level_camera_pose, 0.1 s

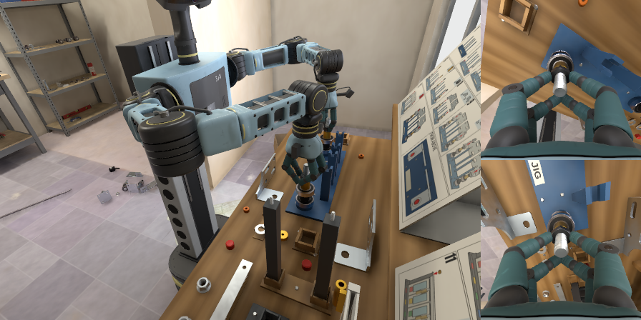R 125 421 532, 0 100 0, 78 0 -62, 21, tips 19 -18 130, 19 19 131, -19 5 125, -19 -5 125. L 254 420 813, 0 100 0, 4 0 -100, 21, tips 19 18 130, 19 -20 131, -19 -6 126, -19 6 126. Base. Camera 543, -5 55 83, 100 10 0
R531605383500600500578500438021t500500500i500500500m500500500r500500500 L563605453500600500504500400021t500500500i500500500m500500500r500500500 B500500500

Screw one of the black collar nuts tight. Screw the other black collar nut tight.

R529605385500600500521500402006t500518493i500472487m500489495r500511495 L564605456500600500445500417006t500488496i500520493m500504499r500496499
